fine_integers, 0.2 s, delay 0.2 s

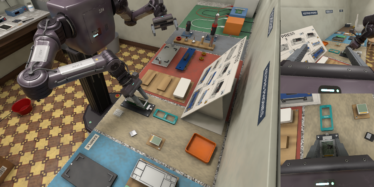R 498 -135 60, 64 7 -77, 11 -99 0, 44. L 426 195 268, 63 -78 -7, -77 -61 -19, 110. Base. Camera 844 -577 712, -43 53 -73, 81 58 -6
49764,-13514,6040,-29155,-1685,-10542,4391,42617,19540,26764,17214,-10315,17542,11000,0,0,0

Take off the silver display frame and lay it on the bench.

49788,-13544,6770,-29160,-1672,-10516,3403,42671,19539,26744,17211,-10324,17553,11000,0,-2,2
